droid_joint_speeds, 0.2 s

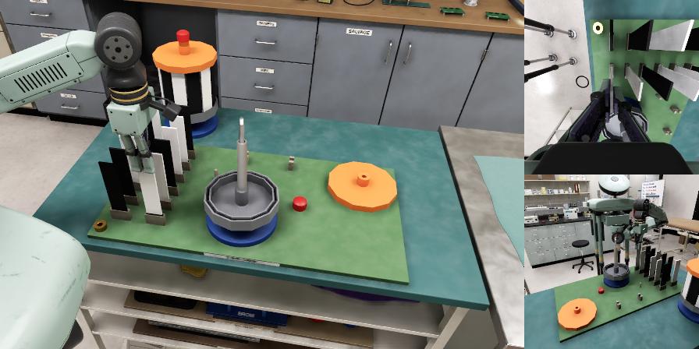R joints -65 110 57 115 57 108 22, 579 9 185, 0 0 -100, 99 12 0, 3. Torso joints 603. Base. Camera 43 -368 693, 73 19 -65, 27 -96 3

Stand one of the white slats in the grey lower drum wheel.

[0.17, 0.20, -0.19, -0.36, -0.18, 0.23, 0.19, 1.00, 0.000, 0.000, 0.000, 0.00]
